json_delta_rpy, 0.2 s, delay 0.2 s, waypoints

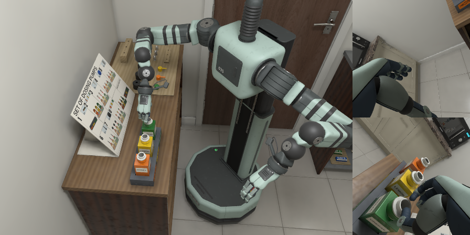R 471 -93 154, 0 0 -100, 65 76 0, 9, tips 14 24 90, 15 55 91, 6 37 61, -8 34 54. L 341 419 192, 1 0 -100, -100 6 -1, 81, tips 13 10 103, 18 -89 104, 3 -89 105, -11 -90 102. Base. Camera 831 685 1067, -38 -57 -73, -84 55 0

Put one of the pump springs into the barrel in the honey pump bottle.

{"right": {"position": {"x": 0.0, "y": -0.3, "z": 20.2}, "rotation": {"roll": -0.1, "pitch": 0.3, "yaw": -0.4}, "grip": 0.10, "thumb": {"thumb_x": 0.0, "thumb_y": -0.2, "thumb_z": 0.0}, "index": {"index_x": -0.4, "index_y": 0.0, "index_z": -0.1}, "middle": {"middle_x": 0.0, "middle_y": 0.0, "middle_z": 1.0}, "ring": {"ring_x": 0.0, "ring_y": 0.1, "ring_z": 1.4}}, "left": {"position": {"x": 0.1, "y": 0.3, "z": -0.1}, "rotation": {"roll": 0.1, "pitch": 0.0, "yaw": 0.0}}, "base": {"forward": -0.4, "left": -0.5, "turn_left": 0.1}}
